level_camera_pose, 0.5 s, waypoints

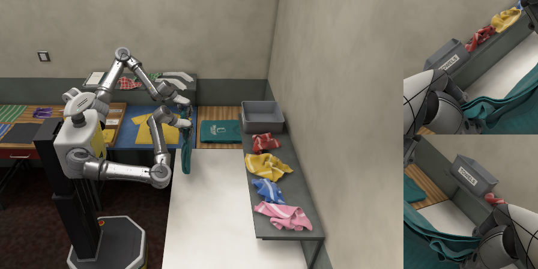R -84 1102 1436, 13 99 4, 95 -14 27, 4, tips 16 35 137, 26 54 135, 6 57 138, -11 50 131. L -96 1102 1644, 14 99 -2, -98 14 14, 2, tips 16 -38 136, 26 -54 136, 6 -58 136, -11 -54 131. Base. Camera 1485, 0 61 80, 100 0 0
R479776609513599504595486527004t500500500i500500500m500500500r500500500 L476776661514599498402514514002t500500500i500500500m500500500r500500500 B500500500

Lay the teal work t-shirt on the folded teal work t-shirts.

R479776609513599503595486527000t504527492i497490496m499490495r500499499 L476776661514599498402514514000t502478493i495512495m500506497 B608513567
